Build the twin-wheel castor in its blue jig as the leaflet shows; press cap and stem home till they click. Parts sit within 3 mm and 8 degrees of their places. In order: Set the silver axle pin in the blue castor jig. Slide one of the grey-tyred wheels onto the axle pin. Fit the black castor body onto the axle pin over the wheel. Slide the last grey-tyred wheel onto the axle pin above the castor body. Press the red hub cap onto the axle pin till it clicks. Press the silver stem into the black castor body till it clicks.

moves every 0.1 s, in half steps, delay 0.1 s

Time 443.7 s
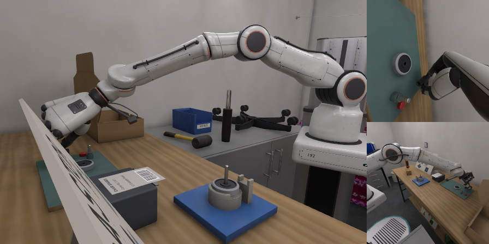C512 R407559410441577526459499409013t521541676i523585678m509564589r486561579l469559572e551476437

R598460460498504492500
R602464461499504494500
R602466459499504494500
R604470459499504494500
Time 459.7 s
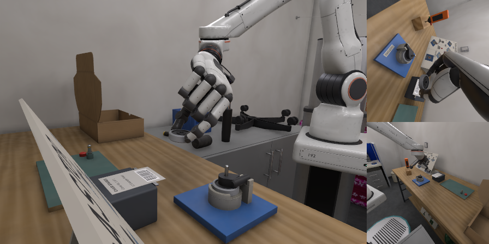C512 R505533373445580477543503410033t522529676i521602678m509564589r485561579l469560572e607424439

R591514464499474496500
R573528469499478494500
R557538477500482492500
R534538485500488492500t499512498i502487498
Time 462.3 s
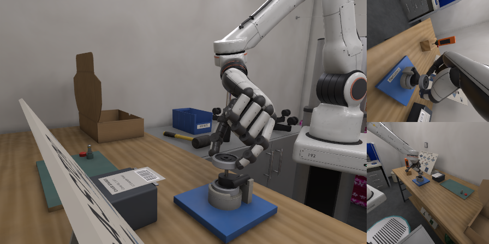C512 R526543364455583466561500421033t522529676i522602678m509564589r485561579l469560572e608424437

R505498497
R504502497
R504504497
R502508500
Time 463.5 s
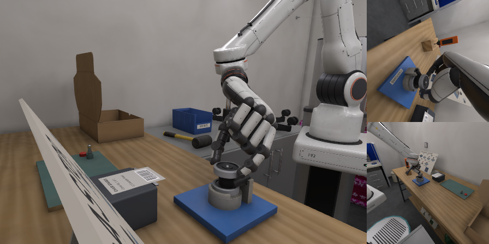C512 R527547363456583465561499421033t522529676i522602678m509564589r485561579l469560572e606425436

R502508500
R502508500
hold
hold
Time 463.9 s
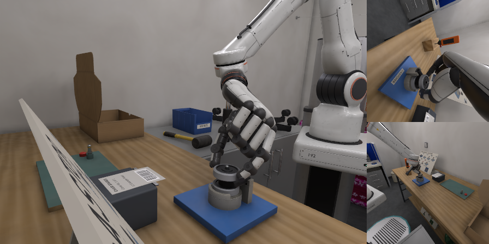C512 R527549363456583465561499421033t521528676i522601678m509564589r485561579l469560572e605425436

R500504500i501488498
Rt501507500i501496500m500500501
Rt500492502i500510502m500499505r500499502
Rt500474503i499533502m500497510r501496504l501499502
Rt500465500i500538499m500498512r500497509l502497507
Rt500468496i501526497m500499510r500499507l501497509
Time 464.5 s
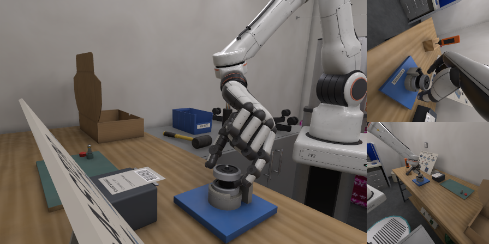C512 R527550363456583465561499421064t521509680i520627681m509562597r486558583l469559574e604425436

R502496502t500481496i501515496m500501506r500499504l500499504
Rr500500503l500499502
Rr500500503l500500502
Rr500500503
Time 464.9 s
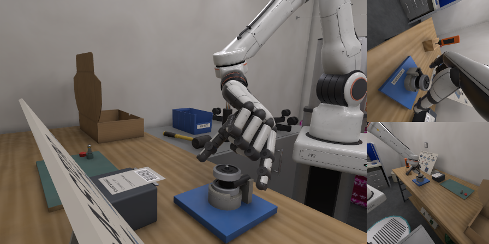C512 R527549363456583465561499421099t521484675i522648676m509562605r486557590l469556581e605425436

Rr500500503l500500503
hold
Rl501499501
Rr500500501
R500496502t500510502i500489502l501500500
R500490502t500515502i500483502
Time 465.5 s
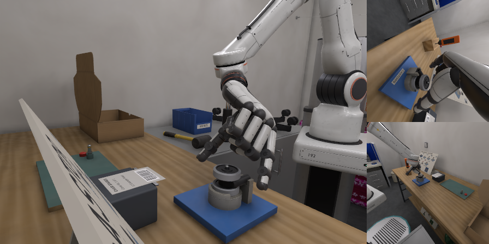C512 R527549363456583465561499421099t521485675i522648676m509562605r486557594l470555584e604425436

R498480502500502500500t500515501i500485501
R493466505500504500500t500510500i500489500
R476460515502510498500t500509500i500489500
R453460530505518493500t500510500i500489500
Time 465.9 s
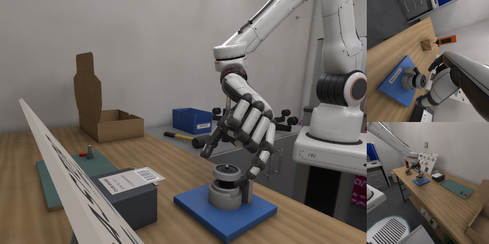C512 R525544364455583466559499420070t521503677i522627678m509562605r486557594l470556584e607424437

R430470540506526491500t500510500i500489500
R416480549508532488500t500509499i500489493
R410490552508534488500t500509499i500488486
R407494553508536488500t500508496i501488480
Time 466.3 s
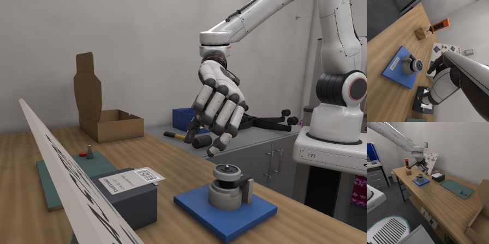C512 R509539374457588479542499409049t521516677i522610673m509562605r486557594l470556584e605425438

R405498555506536491500t500509489i502490486
R403500556506536491500t501511481i501496494
R405502555505536493500t500506486i500498499
R403502556505536493500t501507490i500497500
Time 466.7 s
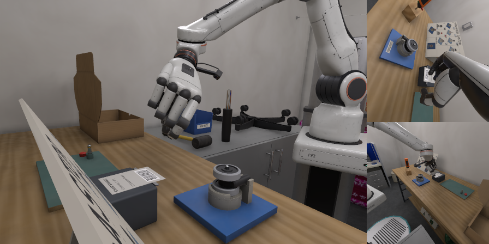C512 R489539386462592494517501401029t523530661i523599657m509562605r486557594l470556584e595429439

R405504555505536493500t501503496
R405506555503536495500
R405508555502536498500t500502499i500499500
R405508557502536498500t500502500
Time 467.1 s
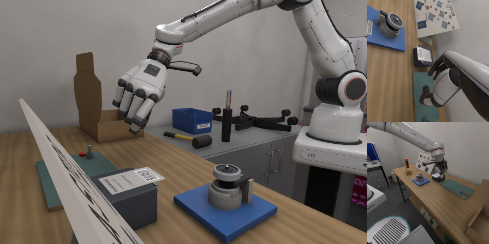C512 R468541399468595506491503400024t523534655i524596657m509562605r486557594l470556584e583436440

R405510557500536500500
R407514555500536500500t501504499i501497499m500500499r500500498l500500499
R407516557498536502500t500501500i500499500m500499500r499500500l500499500
R409518555496536503500t501502500m500500501r500500501l500500501
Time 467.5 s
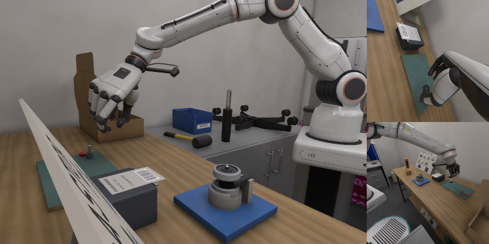C512 R448544411475596514465504406020t524537654i524594656m509562605r486557593l470556584e571446442

R409524555496536503500m500500501r500500501l500500501
R410532552497536505500i500501500
R420542548497534505500
R433548542495532505500
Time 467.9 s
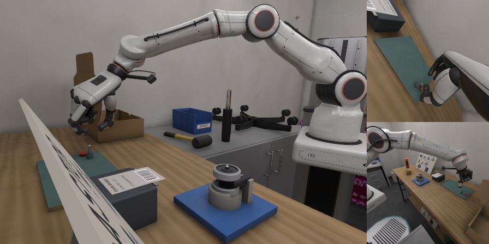C512 R428551423480596517441502419019t524538654i524595657m509562605r486557594l470555585e559460444

R451550528496524503500
R472540514499514504500
R489526504499506504500
R498512500
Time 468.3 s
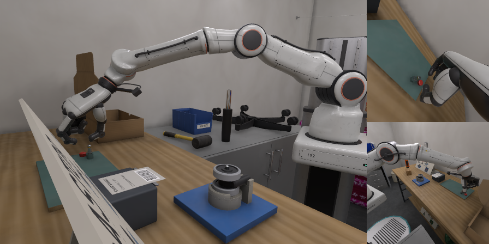C512 R419561429483597518429500429019t524538654i524595657m509562605r486557594l470555585e552474446

R502504500
hold
hold
hold
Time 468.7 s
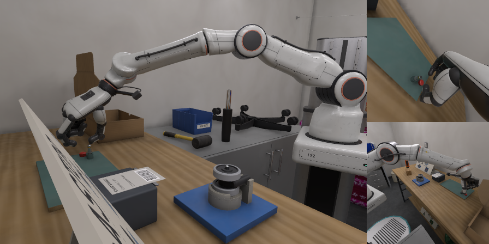C512 R419562429482597518429499429019t524538654i524595657m509562605r486557594l470555585e551474446

R502498500
R502500500t500505500i500495500
R500502502
R499510504502502500500i501495500
R497520505i501495500
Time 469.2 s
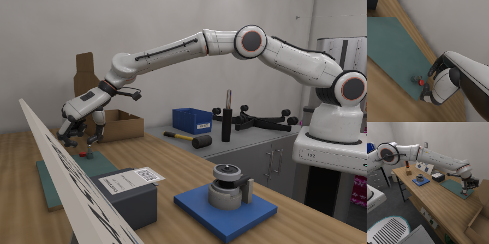C512 R418563429482597518429500429013t524542655i524591657m509562605r486557594l470555585e551475446

R498530502t500501500i501495500
R500530502t500502500i500495500
R502522502t500503500i500495500
R502512500t500504500i500495500
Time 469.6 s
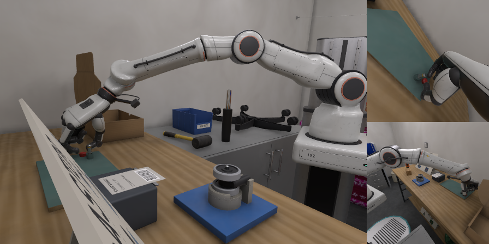C512 R418569429482597519429500430008t524544655i525586657m509562605r486557594l470555585e550478446

R502504500t500504500i501494500
Rt500499500i501494500
Rt500501499i500498498m500500499r500500499l501500499
Rt501504498i501497497m500500496r500500496l501500496
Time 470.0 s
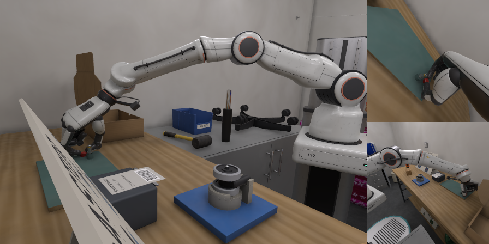C512 R418570429482597519429500430005t524545655i526581658m509562605r486557594l470555585e550479446

Rt501506497m500499495r500500496
Rt501507498i500496499m500500495r500500496l501501496
Rm500500495r500500496l501501496
Rt501506498m500500496r500500496
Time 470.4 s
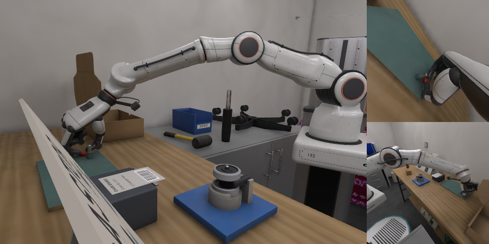C512 R418571429482597519429500430005t524546655i526582657m509562599r486557589l470556580e550479446

Ri501495498m500500496r500501496l500501497
Rm500500496r500501496l500501497
Rm500500496r500501496l500501497
Rm500500496r500501496l500501497
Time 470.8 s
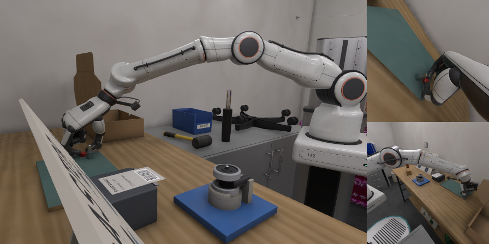C512 R418570429482597519429500430004t524546655i526582657m509562594r486558584l470558576e550479446

hold
R502498502m500502498r499502498l500501498
R502494502500498500500
R502484502500498502500
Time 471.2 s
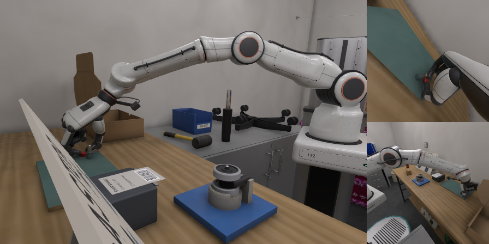C512 R418570429482597519429500430005t524546655i526582657m509563590r486559580l469559573e550479446

R504468501500498502500m500501499r500502499
R511444496501496504500
R520424490499496504500
R533412481499494504500
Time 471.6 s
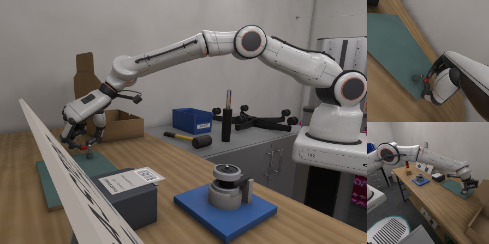C512 R419562429479596518431499428006t524546655i526582657m509564589r486561579l469559572e551475446

R548410474501490504500
R560416466500488502500
R570424460500488500500
R577434454500488500500
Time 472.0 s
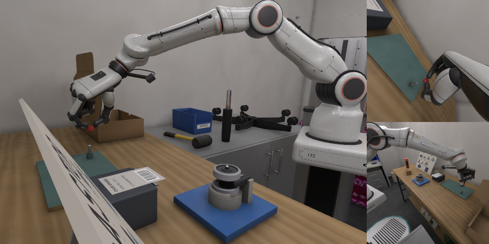C512 R429544423475595516436496423006t524546655i526582657m509564589r486561579l469559572e561457444

R580444452500488498500
R586452448500486498500
R589458446500484498500
R589464446500484498500
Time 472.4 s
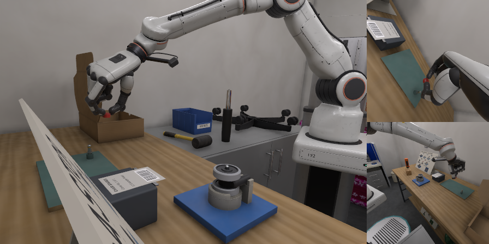C512 R446532412472595514444495418006t524546655i526582657m509564589r486561579l469559572e576441442

R591470443500484498500
R595476443500484498500
R595480443500484498500
R596484440502482498500
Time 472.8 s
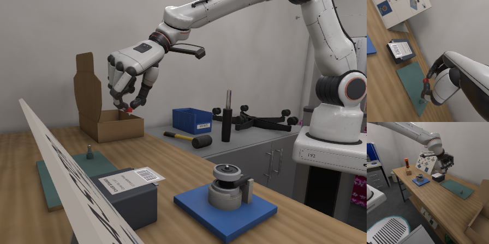C512 R465526400469595511453495412006t524546655i526582657m509564589r486561579l469559572e591431440

R594488441500482498500
R594492441500482498500
R593498443500482498500
R595502443500480498500
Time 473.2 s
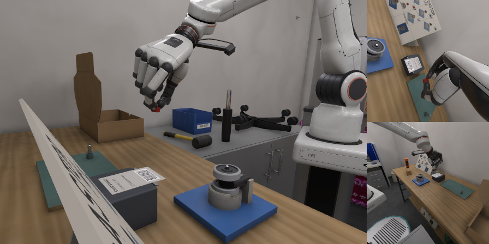C512 R485524387467594507465495406006t524546655i526582657m509564589r486561579l469559572e605425439

R595508443500480498500
R594514441499480496500
R592522441501478496500
R587534444501478494500
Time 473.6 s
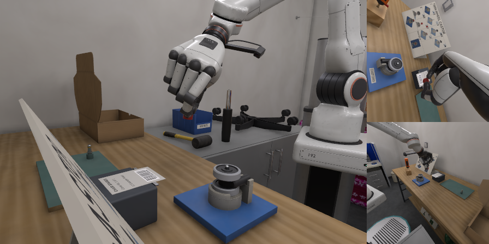C512 R505526375467594503479495402006t524546655i526582657m509564589r486561579l469559572e616422440

R580546450503480493500
R567556456502482491500
R550564466502484489500
R533562479502490491500
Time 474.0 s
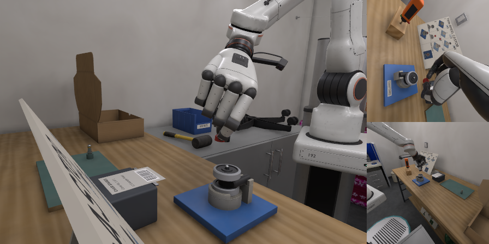C512 R521537365470595501493499400006t524546655i526582657m509564589r486561579l469559572e618421439

R515548491501494494500
R505528497499498496500
R502514500
R502504500
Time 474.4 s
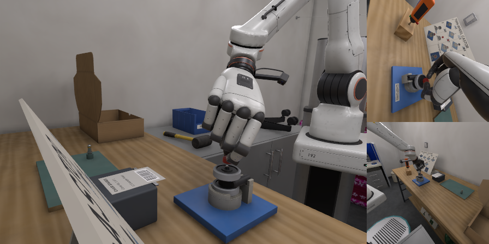C512 R524546363474596501496500400006t524546655i526582657m509564589r486561579l469559572e613423435

hold
hold
hold
R500500500498500500500
R498500498496500501500
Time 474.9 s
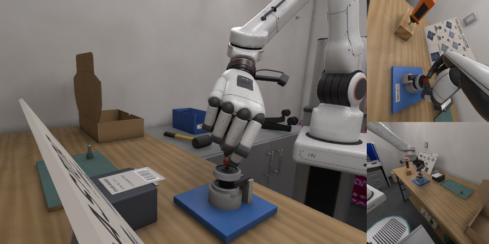C512 R525546362474596501496500400006t524546655i526582657m509564589r486561579l469559572e612423435

R498504498
R500506500
R500508500
R500508502
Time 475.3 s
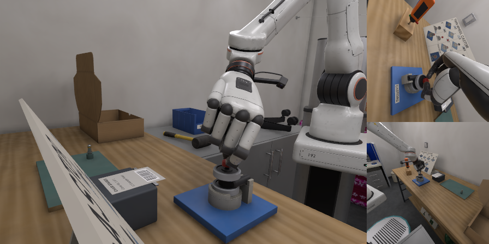C512 R524547362474596499496498400006t524546655i526582657m509564589r486561579l469559572e611423435

R502508502
R502506502
hold
R500498500
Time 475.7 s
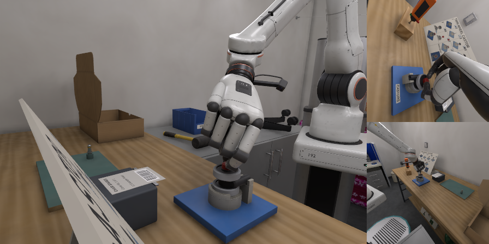C512 R524549362473596499496498400006t524546655i526582657m509564589r486561579l469559572e611423434

hold
hold
hold
hold
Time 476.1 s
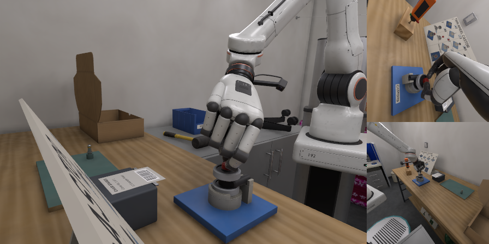C512 R524549362474596499496498400006t524546655i526582657m509564589r486561579l469559572e611423434

R502500502
hold
hold
R500502500
R500506500
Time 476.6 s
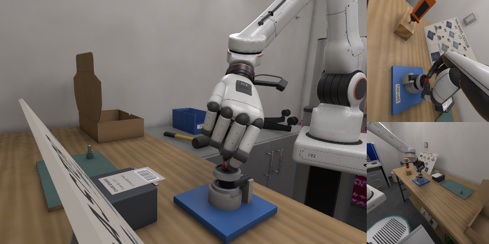C512 R524549362473596499496498400006t524546655i526582657m509564589r486561579l469559572e611423434

R502508502
R502510502
hold
R500510502
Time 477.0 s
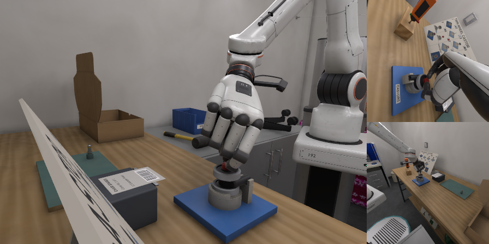C512 R524549362473596499496498400006t524546655i526582657m509564589r486561579l469559572e610423434

hold
hold
R502508502t502505498i501497499
R502506502t501502499i500499499
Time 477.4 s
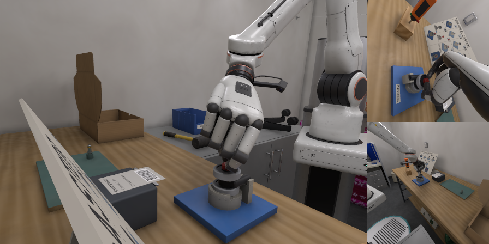C512 R524549362473596499496498400006t524546654i526582657m509564589r486561579l469559572e610424434

Rt500499500i499500500
R500504502i500501500
R500500502t500498501i500502501
R500494500t500497500i500503500
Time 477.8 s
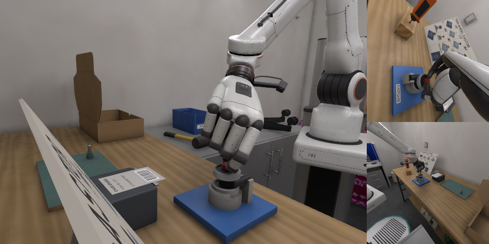C512 R524550362474596499496498400007t524545654i526582656m509564589r486561579l469559572e610424434

R498480502498502498500t500494501i499505500m500500501r500500501l500500501
R493464507498506498500t499491501i498512500m500499507r500499502l500499502
R476458521493516495500t500495500m500499508r500497508l501497508
R458464533490528490500t500499500i499506500m500500508r500498505l501498505
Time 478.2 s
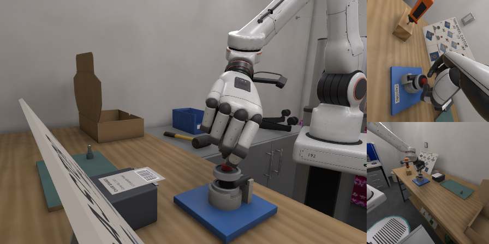C512 R523546362474597499494497400017t524539655i525590657m509564591r486561581l469559573e612423435

R440476547487538486500m500499508r500496506l501497505
R426484558485546485500t500501500m500499507r500497505l501498504
R421494563482548483500m500499505
R419498563480548483500r500500503l501500502
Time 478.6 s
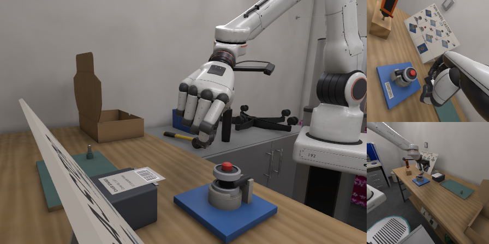C512 R512540371483598495467490406020t524537655i524596657m509562603r486556589l470554581e610423438

R417500565481546485500r500501502l500501502
R416502568481546485500
R414504570479548486500r500501502l500501502
R414506570479548486500
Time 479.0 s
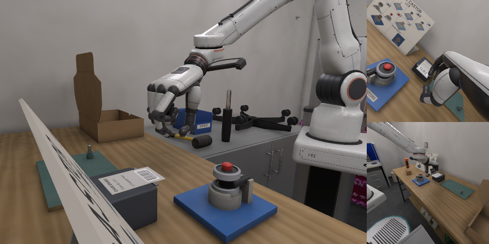C512 R494540384493599485436484425020t524538655i524596657m509562605r486556592l470555584e601426440

R416506570479546486500
R416508570477544488500
R418508569476542491500
R418510569476542491500
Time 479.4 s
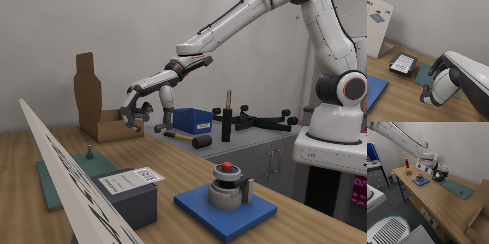C512 R475542398498595470412484455020t524538655i524596657m509562605r486557594l470556585e590431443

R418512569476542491500
R418514569476540491500
R418514569474540493500
R420516569472540493500
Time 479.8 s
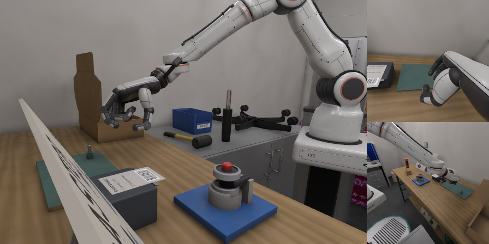C512 R457544412495588453402487485020t524538655i524596657m509562605r486557594l470556585e579438448

R421522567472540493500
R425526562473536495500
R434532556475534495500
R448536545478528494500
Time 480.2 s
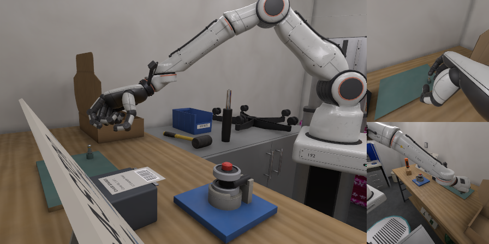C512 R439549426486578439401494515020t524538655i524596657m509562605r486557594l470556585e568449454

R469530527485520497500
R484526511492512500500
R494514501
R500506500
